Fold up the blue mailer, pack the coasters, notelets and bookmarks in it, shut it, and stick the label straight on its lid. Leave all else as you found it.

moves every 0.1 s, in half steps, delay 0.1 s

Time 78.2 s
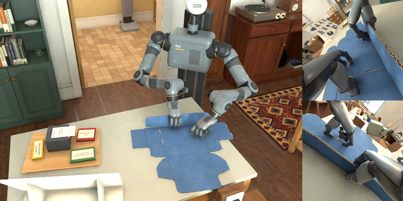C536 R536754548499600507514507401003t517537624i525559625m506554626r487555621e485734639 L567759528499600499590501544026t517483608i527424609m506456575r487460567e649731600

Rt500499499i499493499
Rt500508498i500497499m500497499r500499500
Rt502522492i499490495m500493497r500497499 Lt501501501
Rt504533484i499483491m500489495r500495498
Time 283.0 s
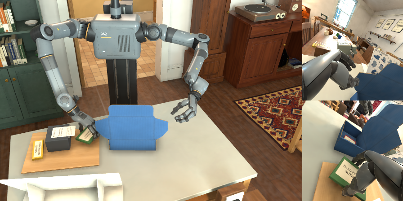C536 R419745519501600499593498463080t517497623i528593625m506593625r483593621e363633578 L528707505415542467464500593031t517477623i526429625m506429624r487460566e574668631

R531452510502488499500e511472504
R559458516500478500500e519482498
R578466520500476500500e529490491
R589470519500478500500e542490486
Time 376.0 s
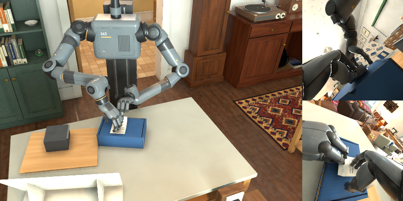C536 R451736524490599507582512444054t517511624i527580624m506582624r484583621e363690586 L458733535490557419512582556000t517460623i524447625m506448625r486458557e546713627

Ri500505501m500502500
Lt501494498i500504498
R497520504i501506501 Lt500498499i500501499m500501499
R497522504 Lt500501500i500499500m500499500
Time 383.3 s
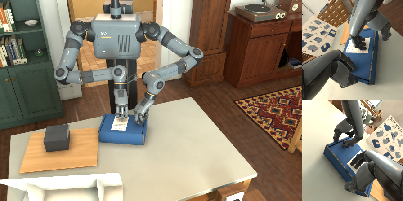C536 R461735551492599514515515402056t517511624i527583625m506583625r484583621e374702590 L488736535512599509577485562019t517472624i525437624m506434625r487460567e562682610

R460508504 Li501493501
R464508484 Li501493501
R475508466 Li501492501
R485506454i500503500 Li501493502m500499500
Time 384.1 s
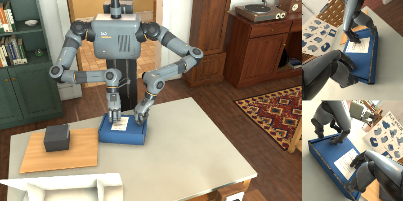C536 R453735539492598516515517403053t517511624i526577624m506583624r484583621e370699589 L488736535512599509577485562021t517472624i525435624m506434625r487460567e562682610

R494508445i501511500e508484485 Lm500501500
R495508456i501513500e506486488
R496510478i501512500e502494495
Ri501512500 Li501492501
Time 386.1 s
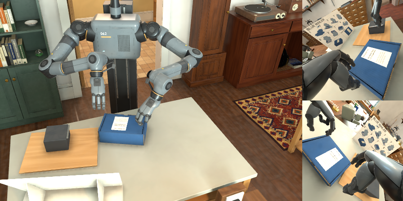C536 R435711539491598516515517403071t517503624i528590625m506590625r484590621e357691590 L489726520483596521555491583044t517484624i526423625m506423625r487460567e559682605

L494504436508472521500
L492502437509472520500
R499500503 L491502440508472521500e473508471
L492504442508472521500
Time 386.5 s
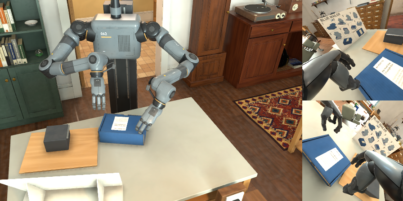C536 R435711539491598516515517403071t517503624i528590625m506590625r484590621e357691590 L486727506463590523538492592044t517484624i526423625m506423625r487460567e552685599

L495506443509472520500
L495504443509472520500
L496506449508470521500
L495504453508470521500
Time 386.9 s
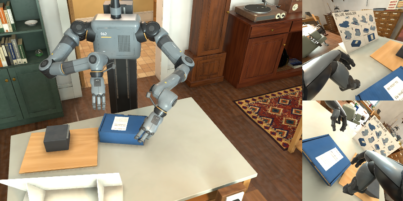C536 R435712539491598516515517403071t517503624i528590625m506590625r484590621e357691590 L484727493445581520519489598044t517484624i526423625m506423625r487460567e546687593

L495504458509472520500
L496502460508472521500
L499504465508472521500
L499504470509470520500
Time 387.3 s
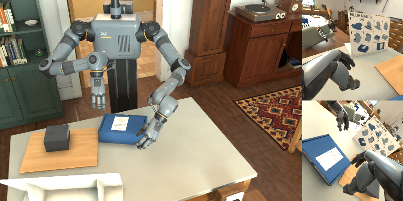C536 R435712539491598516515517403071t517503624i528590625m506590625r484590621e357691590 L483728483428568511497482598044t517484624i526423625m506423625r487460567e540690590

L499502474509470520500
L499504479509472520500
L499504480508472521500
L500502482508472521500
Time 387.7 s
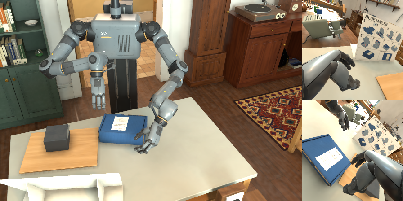C536 R435712539491598516515517403071t517503624i528590625m506590625r484590621e357691590 L482728478418557500482474595044t517484624i526423625m506423625r487460567e538692591

L501502484509472520500
L499502485509472520500
L497502484509472520500
L499502483509472520500
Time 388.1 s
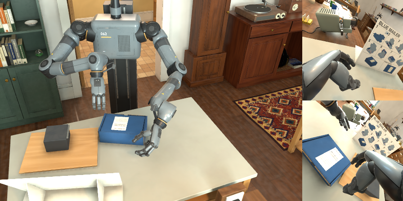C536 R435712539491598516515517403071t517503624i528590625m506590625r484590621e357691590 L482728474412545486467463587044t517484624i526423625m506423625r487460567e536696592

L498504481510472522500
L495504476510470522500
L497500479505478515500
L499500489501490506500e496500497
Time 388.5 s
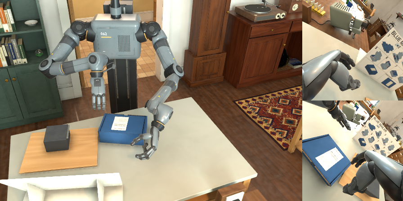C536 R435712539491598516515517403071t517503624i528590625m506590625r484590621e357691590 L481728469410533471457452576044t517484624i526423625m506423625r487460567e531698592

L499500498
hold
hold
hold
hold
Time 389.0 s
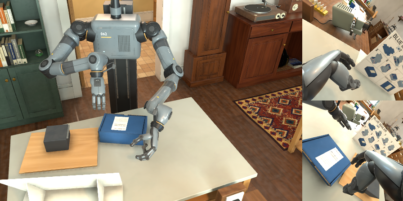C536 R435712539491598516515517403071t517503624i528590625m506590625r484590621e357691590 L481728468411533470456451576044t517484624i526423625m506423625r487460567e532698591

L499498503
hold
L501498502
hold
hold
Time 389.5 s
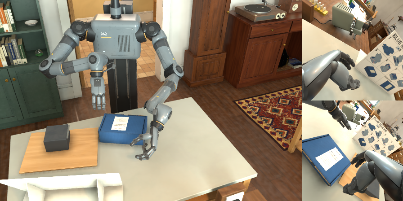C536 R435712539491598516515517403071t517503624i528590625m506590625r484590621e357691590 L481728469411533470457451576044t517484624i526423625m506423625r487460567e532698592

hold
L503500501
R498500501 B500500498
L503500501 B500500497
R496498500500502500500 L505498502500498500500 B500500495
R493498499 L507498501 B500500493
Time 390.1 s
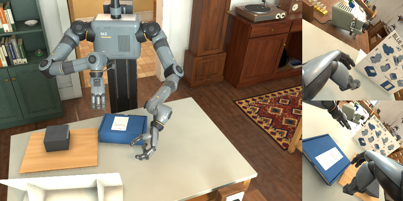C536 R434711539491598516514517402071t517503624i528590625m506590625r484590621e356691591 L481728469410533470457451576044t517484624i526423625m506423625r487460567e532698592

R492500502 L510500502 B500500492
R492500502 L512500503500498500500 B500500491
R496500500500502500500 L518500505 B500500490
R498500501 L522500505500496500500 B500500489
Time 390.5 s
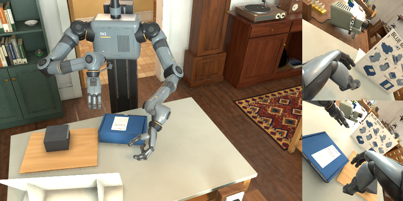C536 R429711540492598517510517402071t517503624i528590625m506590625r484590621e353691594 L478728468410533471458451577044t517484624i526423625m506423625r487460567e532699590

R496500502 L527500505 B500500488
L529498506500496500500 B500500487
R496500502 L530498508500494500500 B500500486
R496500502500502500500 L532500507500494500500 B500500485
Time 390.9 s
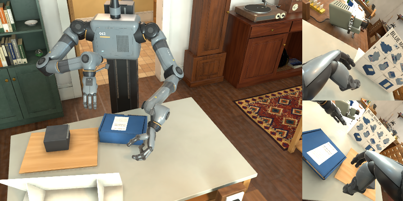C536 R423712541493598517506517402071t517503624i528590625m506590625r484590621e350691598 L477728468410533471458451576044t517484624i526423625m506423625r487460567e532699590

R496500502 L537500507500496500500 B500500484
R496500502 L539500508500496500500 B500500483
R496500502 L542500509500494500500 B500500482
R496500502 L544500508500492500500 B500500481
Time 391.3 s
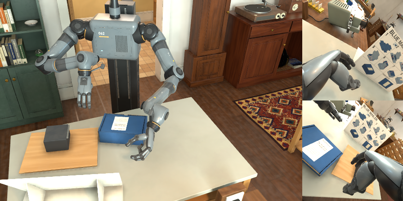C536 R415712543494598518499517402071t517503624i528590625m506590625r484590621e346691604 L475728468410533472459451577044t517484624i526423625m506423625r487460567e533700589

R494500501500502500500 L548500508500492500500 B500500480
L549500510500494500500 B500500480
R496498502 L551498509500494500500 B500500479
L553500510500492500500e532494520 B500500478
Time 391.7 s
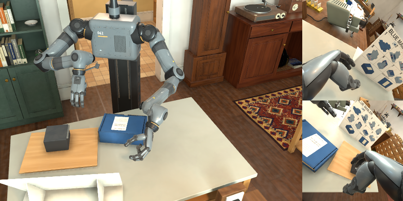C536 R408711545495598518493517402071t517503624i528590625m506590625r484590621e342691611 L474728468410533473459451577044t517484624i526423625m506423625r487460567e533700588

R496500502 L556498511500492500500 B500500477
L556500511500492500500 B500500477
R498500501 L558500510501492502500 B500500477
L561500511500490500500 B500500477
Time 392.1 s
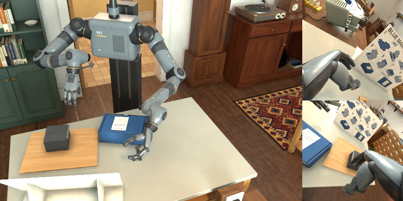C536 R399711548496598518486517403071t517503624i528590625m506590625r484590621e338691619 L473728468409533473460451577044t517484624i526423625m506423625r487460567e535700587

L561498513500490500500 B500500476
R498500501500502500500 L563498512500492500500 B500500476
L561498511500492500500 B500500475
R498500501 L562500510500490500500 B500500475
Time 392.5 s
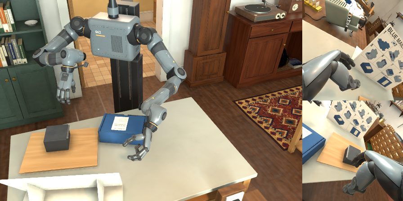C536 R390712552498598518478518404071t517503624i528590625m506590625r484590621e335691627 L473727468409533474460451577044t517484624i526423625m506423625r487460567e536699586

L563500512500490500500 B500500475
L565500511500492500500 B500500476
L566500513498492501500e535486527 B500500476
L568500512498490501500 B500500476
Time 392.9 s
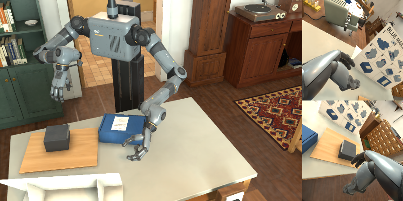C536 R382712557499598519471518406071t517503624i528590625m506590625r484590621e333691636 L472728468409533474460451578044t517484624i526423625m506423625r487460567e537697585

L563500512500490500500 B500500476
L561498511500490500500 B500500477
R502500499 L562500510500492500500 B500500477
L562500510500492500500 B500500477
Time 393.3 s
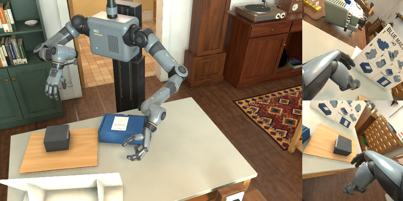C536 R374712562501598519464518408071t517503624i528590625m506590625r484590621e331691644 L472728468409533474460451578044t517484624i526423625m506423625r487460567e538695585

L561500511500492500500 B500500477
L559500512500492500500 B500500478
R502500499500498500500 L558498510500490500500 B500500480
L558498510500490500500 B500500480
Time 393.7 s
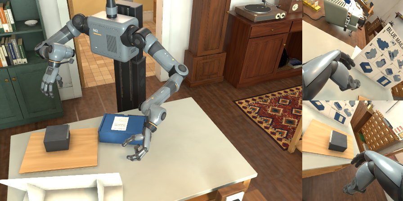C536 R368712567502598519458518411071t517503624i528590625m506590625r484590621e330691652 L473727468409533473460451577044t517484624i526423625m506423625r487460567e538693585

R504498498 L556500511500492500500e526482523 B500500481
L553500508500494500500 B500500481
R502500499 L550500507500494500500 B500500482
R501500497 L548500508500492500500 B500500483
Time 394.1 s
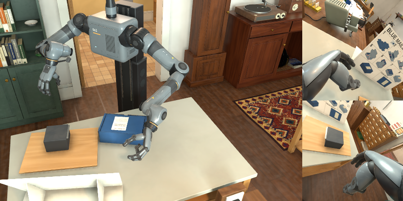C536 R362711572503598518453518414071t517503624i528590625m506590625r484590621e330691658 L473727468409533473459451577044t517484624i526423625m506423625r487460567e539690584

R503500496 L546500509500492500500 B500500484
R504500498500498500500 L546500509500494500500 B500500485
R504500498 L544500508500494500500 B500500486
R504500498 L539500508500494500500 B500500488
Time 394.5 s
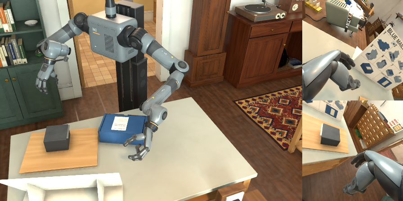C536 R359711575504598518450518415071t517503624i528590625m506590625r484590621e330691663 L475728468410533473459451577044t517484624i526423625m506423625r487460567e539688585

R503500496 L537500507500494500500 B500500489
R503500496500498500500 L534500506 B500500490
R503500496 L529500506501496502500 B500500491
R504500498 L527500505500496500500 B500500492
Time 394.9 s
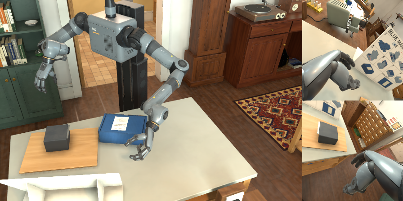C536 R357712577504598518448518416071t517503624i528590625m506590625r484590621e330691666 L476727468410533472459451577044t517484624i526423625m506423625r487460567e539687585

R504500498 L524500504500496500500e509490509 B500500493
R503500496 L520500504500496500500 B500500494
R503500496498498501500 L517500503 B500500496
R505500496 L514500502500498500500 B500500498
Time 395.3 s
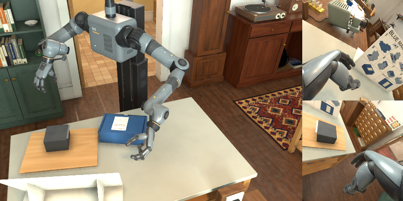C536 R356712578504598518447517417071t517503624i528590625m506590625r484590621e330691667 L477728468410533472458451576044t517484624i526423625m506423625r487460567e539685586

R505500496500498500500 L514500502500498500500
R503498496 L511500504
R503498496 L507500501
L504500500
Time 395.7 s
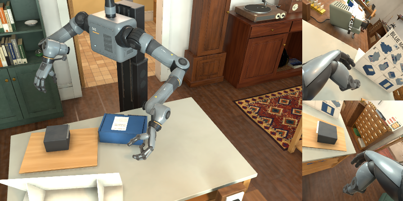C536 R357711577504598518448517416071t517503624i528590625m506590625r484590621e331691667 L479728469410533471458451576044t517484624i526423625m506423625r487460567e540685587

L503500501500498500500
hold
hold
hold
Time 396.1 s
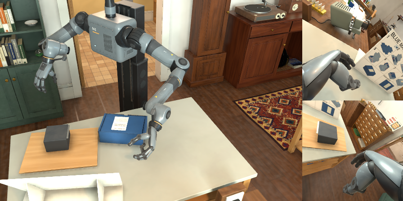C536 R357711577504598518448517416071t517503624i528590625m506590625r484590621e331691666 L480728469410533470457451576044t517484624i526423625m506423625r487460567e540685587

L501508464
L501514428
L503514414
L506516415500498500500
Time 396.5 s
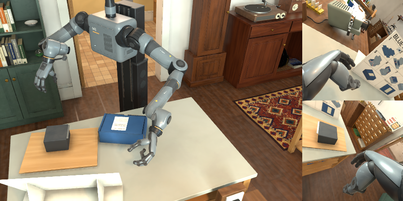C536 R357711577504598518448517416071t517503624i528590625m506590625r484590621e331691666 L480730456410532470457451576044t517484624i526423625m506423625r487460567e534685576

L507514417
L504514420
L496514422
L484516430
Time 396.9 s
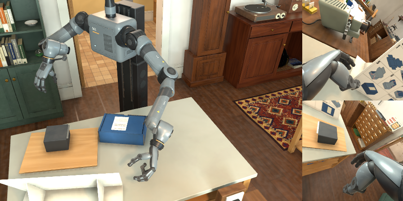C536 R357711577504598518448517416071t517503624i528590625m506590625r484590621e331691666 L480733438410532470457451576044t517484624i526423625m506423625r487460567e517689561

L467510458
L456504486
L457498498
L462498498500498500500
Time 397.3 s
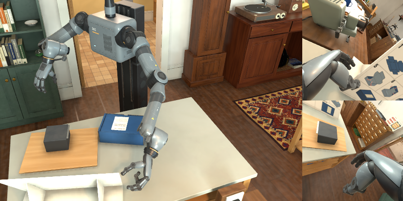C536 R357711577504598518448517416071t517503624i528590625m506590625r484590621e331691666 L472734433410532470457451576044t517484624i526423625m506423625r487460567e507689556

L465500497
L470502497
L483500497
L496498500
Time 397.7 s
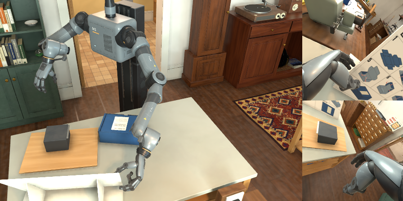C536 R357711577504598518448517416071t517503624i528590625m506590625r484590621e331691666 L466735432410532469456451575044t517484624i526423625m506423625r487460567e506690555

L501498502
hold
Lt500498500i500503500m500503500
Lt500495500i500505500m500505500
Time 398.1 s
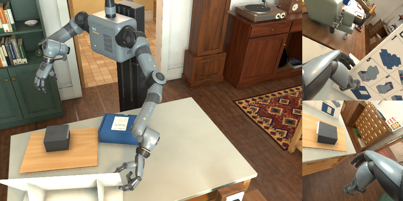C536 R357711577504598518448517416071t517503624i528590625m506590625r484590621e331691666 L466735432410532469456451575043t517484624i526424625m506424625r487460567e506690555

Lm500505500
Lt500495500i500505500m500505500
Lt500496500i500505500m500505500
Lt500496500i500505500m500505500
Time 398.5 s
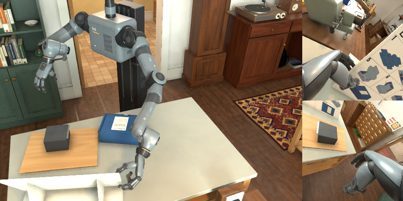C536 R357711577504598518448517416071t517503624i528590625m506590625r484590621e331691666 L466734432410532469456451575031t517478624i526430625m506430625r487460567e506690555

Lt500496500i500505500m500505500
Lt500495500i500505500m500505500
Lt500495500i500505500m500505500
Lt500495500i500505500m500505500
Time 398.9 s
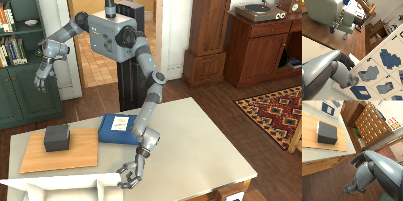C536 R357711577504598518448517416071t517503624i528590625m506590625r484590621e331691666 L466734432410532469456451575018t517472624i525437625m506437625r487460567e506690555

Lt500495500i500505500m500505500
Lt500495500i499505500m500505500
Lt500495500i499505500m500501500
Lt500495500i499506500
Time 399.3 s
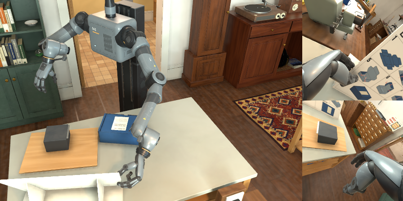C536 R357711577504598518448517416071t517503624i528590625m506590625r484590621e331691666 L466735432411532469456451575009t517467624i524442625m506441625r487460567e506690555

Lt500495500i499506500
Lt500495500i500501500
Lt500495500
Lt500497499i500504499m500502499
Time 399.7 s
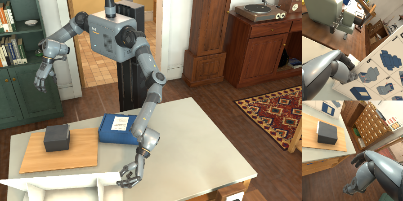C536 R357711577504598518448517416071t517503624i528590625m506590625r484590621e331691666 L466734432410532469456451575003t517462624i524444625m506440625r487460567e506690555

Lt501494497i499508498m500504498r500500498
Lt501489495i499510497m500506497r500500497
Lt501487495m500506498
Lm500504499r500500497
Lr500500497
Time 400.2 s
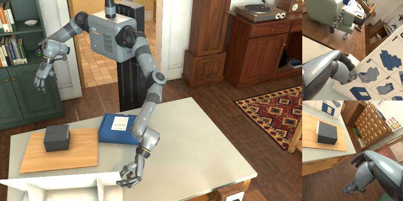C536 R357711577504598518448517416071t517503624i528590625m506590625r484590621e331691666 L466735432410532469456451575000t516461623i524447625m506444624r487460563e506690555

Lt502488496
Lr500500497
hold
hold
Lr500499498
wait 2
Lr500499498
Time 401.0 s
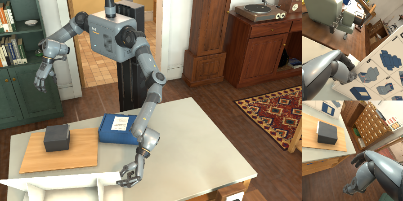C536 R357711577504598518448517416071t517503624i528590625m506590625r484590621e331691666 L466735432410532469457451575000t517461623i524447625m506444624r487458557e506690555

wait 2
L499498507500496500500
L497498517500494500500
L494498529499492498500
L489500536500490500500
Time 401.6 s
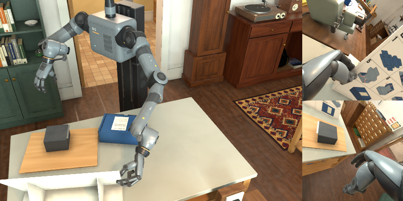C536 R357711577504598518448517416071t517503624i528590625m506590625r484590621e331691666 L466734435412533467454451574000t517461623i524447625m506444624r487458556e511691559

L487500542500490500500
L485500543500490500500
L485500543499490503500
L487500542499490503500e513534540
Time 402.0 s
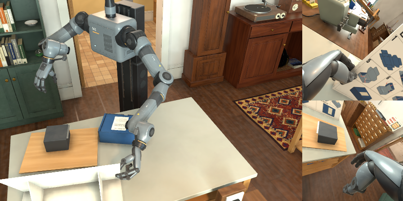C536 R357711577504598518448517416071t517503624i528590625m506590625r484590621e331691666 L463735444415533460448451570000t517461623i524447625m506444624r487458556e517697568

L487500542500490500500e507534539
L488500539500488500500e500536538
L489500532498490501500
L492500524498494501500
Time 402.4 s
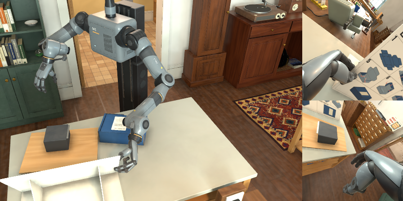C536 R357711577504598518448517416071t517503624i528590625m506590625r484590621e331691666 L460734453419533452442451565000t517461623i524447625m506444624r487458556e518704576

L494500512
L497500504
L500500500500500500500
L500500500
Lt502491497i499506497r500499500
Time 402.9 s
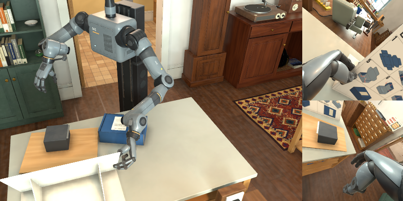C536 R357711577504598518448517416071t517503624i528590625m506590625r484590621e331691666 L460734455419532451441451564000t517461623i524447625m506444624r486458556e518706578

Lt501497499i500502499m500501499
Lt500501500i500499500m500499500r500501500
Lt500501500i500499500m500498500r500501500
Lt500502500i500498500m500498500
Lt500502500i500498500m500497500
Lt500506500i501493500m500494500r500500502
Lt500511500i501487500m500489501r500501505
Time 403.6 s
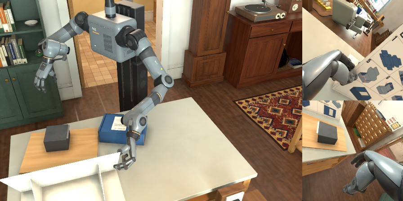C536 R357711577504598518448517416071t517503624i528590625m506590625r484590621e331691666 L460734454419532451441451564007t517465623i524443625m506440624r487458557e518706578

Lt500516500i502484500m500485501r500501505
Lt500518500i502482500m500482501r500501506
Lt500517500i502483500m500483500r500500505
Lm500490500r500500504
